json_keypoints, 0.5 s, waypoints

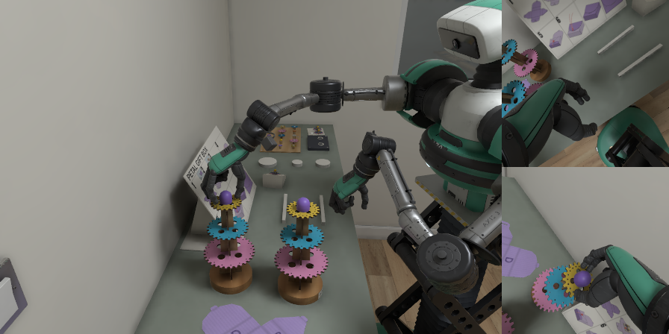R 641 -31 273, 0 -3 -100, 99 14 0, 43, tips 14 18 124, 24 76 125, 7 76 125, -10 39 65, -21 39 59. L 277 -87 164, -33 -4 -94, -89 35 29, 46, tips 15 -16 124, 24 -77 125, 6 -77 125, -10 -40 66, -22 -39 60. Base. Camera 676 780 751, -11 -89 -44, -99 14 -3
{"right": {"points": [640.5, -27.6, 393.0, 609.8, -35.5, 273.1, 671.9, -26.9, 273.0], "thumb": [14.4, 17.9, 124.4], "index": [24.0, 75.6, 125.0], "middle": [6.6, 75.6, 125.2], "ring": [-9.6, 39.3, 64.5], "little": [-21.4, 39.0, 59.3]}, "left": {"points": [316.2, -82.5, 277.4, 247.8, -75.7, 173.7, 306.4, -99.0, 154.4], "thumb": [14.9, -16.3, 124.4], "index": [23.7, -77.2, 125.4], "middle": [6.4, -77.3, 125.2], "ring": [-9.7, -40.2, 66.2], "little": [-21.7, -39.0, 59.9]}, "base": [0.0, 0.0, 0.000]}

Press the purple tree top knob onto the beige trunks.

{"right": {"points": [625.9, -62.4, 431.5, 589.8, -69.2, 309.6, 673.7, -56.5, 313.7], "thumb": [15.0, 4.0, 124.4], "index": [24.1, 89.5, 125.0], "middle": [6.6, 89.6, 125.2], "ring": [-9.6, 40.4, 66.0], "little": [-21.3, 39.1, 59.4]}, "left": {"thumb": [15.0, -16.4, 124.4], "index": [23.6, -76.9, 125.5], "middle": [6.5, -77.3, 125.4], "ring": [-9.8, -40.6, 66.1], "little": [-21.3, -39.0, 60.1]}, "base": [0.0, 0.1, 0.000]}
